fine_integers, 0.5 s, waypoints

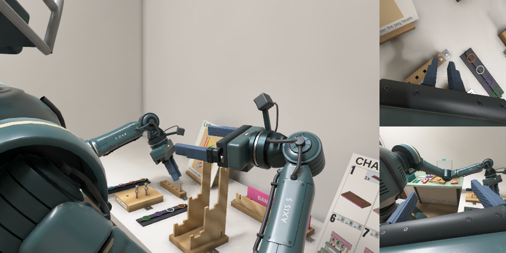R 391 -98 340, -32 95 -7, 94 32 9, 110. L 605 275 79, 31 -38 -87, -76 -65 1, 20. Base. Camera -9 -586 530, 59 77 -25, 80 -60 3
39147,-9791,34015,-9514,-14600,-10104,11000,60476,27520,7877,25795,-11867,6748,2048,0,0,0

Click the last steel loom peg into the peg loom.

39124,-9788,33994,-9509,-14600,-10104,11000,61816,27053,7614,25826,-11858,6838,2048,-1,-1,0
